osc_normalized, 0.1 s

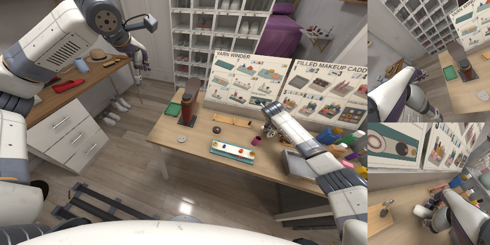R 612 -457 43, 0 -1 -100, 35 -94 1, 22, tips 15 29 124, 24 66 125, 6 66 125, -10 43 56, -22 41 51. L 565 191 385, 0 0 -100, -100 0 0, 96, tips 15 12 123, 21 -106 124, 4 -106 125, -13 -107 122, -28 -104 102. Base. Camera 129 6 611, 67 5 -74, 7 -100 0

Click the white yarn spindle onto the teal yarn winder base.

[-0.014, 0.002, -0.002, -0.002, 0.001, 0.217, 0.84, 0.000, 0.000, 0.000, 0.000, 0.000, 0.000, 0.000, 0.000, 0.000, 0.000, 0.000, 0.000, 0.000, 0.000, 0.000, 0.000, 0.000, 0.000, 0.000, 0.000, 0.000, -1.00, 0.000, 0.000, 0.000, 0.000, 0.000, 0.000, 0.000, 0.000, 0.000, 0.000, 0.000, 0.000, 0.000, 0.000, 0.000, 0.000, 0.000, 0.000]
